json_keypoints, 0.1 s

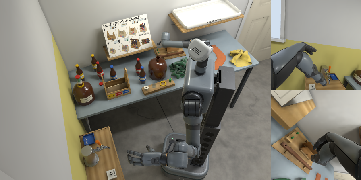R 330 -733 181, -36 -18 -91, 45 -89 0, 20, tips 17 28 123, 25 65 124, 6 65 124, -13 40 67. L 312 513 475, 70 -46 -55, -69 -64 -34, 96, tips 17 13 122, 29 -106 123, 6 -107 125, -18 -107 121. Base. Camera 153 973 1565, 19 -61 -77, -97 -24 -6
{"right": {"points": [372.9, -711.6, 290.5, 320.6, -715.6, 180.7, 338.5, -751.2, 180.8], "thumb": [16.9, 28.5, 123.1], "index": [25.1, 64.9, 124.5], "middle": [5.6, 64.7, 124.3], "ring": [-13.1, 40.2, 66.8]}, "left": {"points": [228.7, 568.1, 541.5, 272.2, 476.2, 455.3, 352.3, 550.1, 495.0], "thumb": [16.8, 12.6, 122.0], "index": [29.1, -106.0, 123.5], "middle": [5.6, -106.9, 124.6], "ring": [-18.0, -107.0, 121.0]}, "base": [0.0, 0.0, 0.000]}

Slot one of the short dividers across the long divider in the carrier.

{"right": {"points": [374.7, -766.4, 292.2, 322.9, -771.0, 182.1, 341.1, -807.2, 182.5], "thumb": [16.9, 28.3, 123.1], "index": [25.2, 65.3, 124.6], "middle": [5.6, 64.8, 124.3], "ring": [-13.2, 40.2, 66.5]}, "left": {"points": [228.9, 568.3, 541.3, 272.4, 476.4, 455.1, 352.5, 550.3, 494.8]}}
